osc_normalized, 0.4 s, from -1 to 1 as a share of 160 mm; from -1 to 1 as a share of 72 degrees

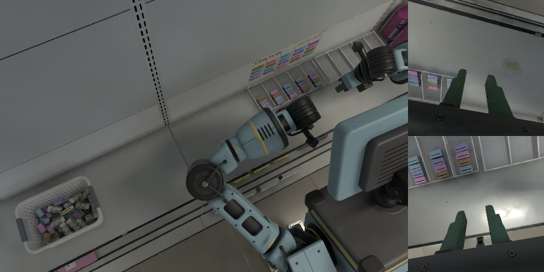R 449 -189 1119, 18 1 -98, 1 -100 0, 31. L 412 91 1127, 18 0 -98, -2 100 0, 31. Base. Camera 177 484 2136, 30 -16 -94, -44 -90 1

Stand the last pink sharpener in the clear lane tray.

[-0.159, -0.219, 0.061, 0.000, 0.000, 0.000, 0.44, 0.000, 0.000, 0.000, 0.000, 0.000, 0.000, 0.44, 0.000, 0.000, 0.000]
